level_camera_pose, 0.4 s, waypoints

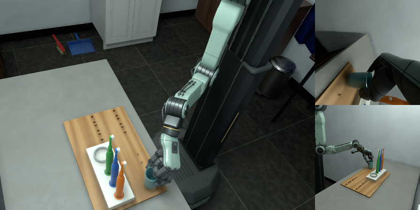R 124 905 469, -52 82 -25, 43 0 -90, 32, tips 19 20 149, 19 92 150, 8 52 85, -13 48 76. Camera 1836, 11 74 66, 99 -15 0
R531726367448582475543500410032t500500500i500500500m500500500r500500500

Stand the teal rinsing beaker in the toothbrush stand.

R520715374444578473543500410017t501512499i501489499m500500493r500501495
